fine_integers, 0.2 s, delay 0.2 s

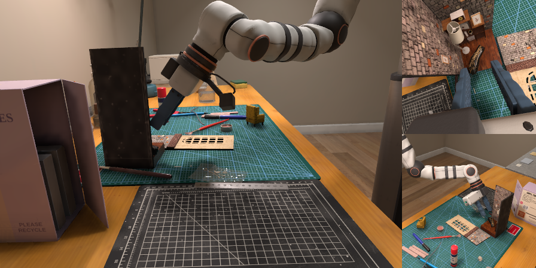R 530 -356 89, 44 -42 -79, -77 -63 -9, 37. Camera 826 76 228, -65 -69 -31, -72 69 -4
53046,-35637,8852,25154,-12419,9090,3744

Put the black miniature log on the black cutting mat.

55366,-37812,5753,23674,-12666,10895,3748
